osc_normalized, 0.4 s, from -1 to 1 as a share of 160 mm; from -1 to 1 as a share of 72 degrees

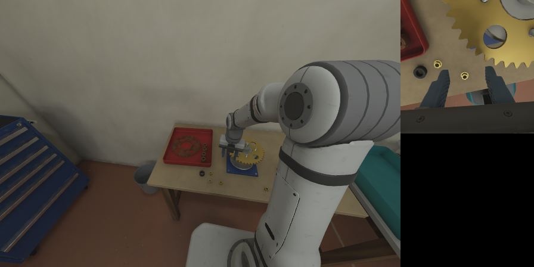R 460 95 155, 1 -1 -100, -12 -99 1, 48. Base. Head 10 42. Camera 6 165 703, 73 13 -67, 18 -98 0

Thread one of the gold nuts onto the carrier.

[-0.335, 0.364, -0.327, 0.000, -0.001, 0.072, 0.12, 0.000, 0.000, 0.000, 0.000, 0.000]
